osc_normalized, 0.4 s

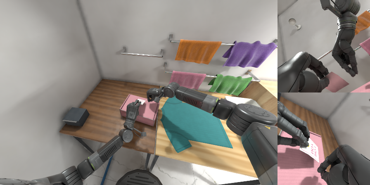R 572 -2 891, 8 11 -99, 60 79 13, 0, tips 10 46 122, 21 49 125, 6 44 69, -10 41 61, -22 40 55. L 521 74 907, 95 -15 -27, -26 4 -96, 0, tips 15 -42 123, 24 -52 125, 6 -53 125, -10 -43 56, -22 -42 51. Base. Head 8 42. Camera 83 12 1426, 72 10 -68, 14 -99 0

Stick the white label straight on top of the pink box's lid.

[0.000, 0.000, 0.000, 0.000, 0.000, 0.000, 1.00, 0.000, 0.000, 0.000, 0.000, 0.000, 0.000, 0.000, 0.000, 0.000, 0.000, 0.000, 0.000, 0.000, 0.000, 0.000, 0.010, -0.002, -0.079, -0.002, 0.020, -0.013, 1.00, 0.000, 0.000, 0.000, 0.000, 0.000, 0.000, 0.000, 0.000, 0.000, 0.000, 0.000, 0.000, 0.000, 0.000, 0.000, 0.000, 0.000, 0.000, 0.000, 0.000]
